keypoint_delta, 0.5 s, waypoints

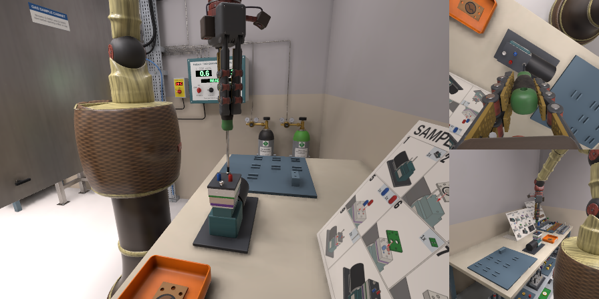R 4 40 487, -1 100 0, -33 0 94, 30. Camera 336, -1 28 96, 100 3 0

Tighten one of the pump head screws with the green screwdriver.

R500494500501499539500499465
